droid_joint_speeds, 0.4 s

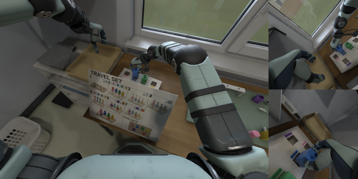R joints 110 -12 -9 57 -44 -19 -25, 620 -9 860, 1 0 -100, 44 90 0, 30, tips 13 17 105, 20 60 105, 6 60 105, -9 36 47. L joints 156 25 39 102 39 -23 -29, 534 148 1109, 0 0 -100, -96 29 0, 50, tips 13 -8 105, 20 -70 105, 5 -70 105, -8 -33 55. Torso joints 681. Base. Head 0 57. Camera 124 1 1400, 54 0 -84, 0 -100 0

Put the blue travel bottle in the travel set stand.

[-0.08, -0.01, 0.01, -0.04, 0.04, 0.02, 0.00, 0.81, 0.000, 0.000, 0.000, 0.000, 0.000, 0.000, 0.000, 0.000, 0.000, 0.000, 0.000, 0.000, 0.00, 0.00, 0.00, 0.01, 0.00, 0.00, 0.00, 0.38, 0.000, 0.000, 0.000, 0.000, 0.000, 0.000, 0.000, 0.000, 0.000, 0.000, 0.000, 0.000, 0.000, 0.000, 0.000, 0.000, 0.00, 0.00]
